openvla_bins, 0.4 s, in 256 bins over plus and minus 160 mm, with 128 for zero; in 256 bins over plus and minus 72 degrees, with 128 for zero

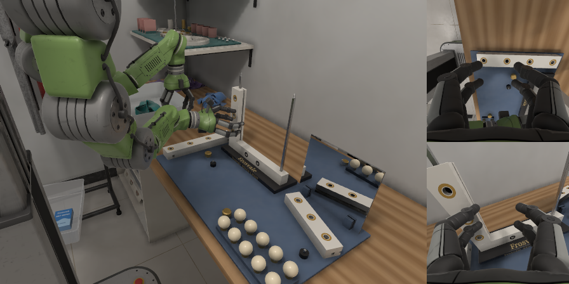R 81 -77 983, 92 0 39, 30 65 -70, 62, tips 18 -39 147, 18 39 147, -18 39 146, -18 -39 146. L -141 -127 1057, -1 87 49, 85 -25 46, 54, tips 18 35 147, 18 -35 147, -18 -36 147, -18 35 146. Base. Camera 1391, 2 -87 -50

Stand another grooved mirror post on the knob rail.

156 179 81 142 136 174 126 128 128 128 128 128 128 128 128 128 128 128 128 128 128 128 128 128 128 109 128 128 128 128 128 128 128 128 128 128 128 128 128 128 128
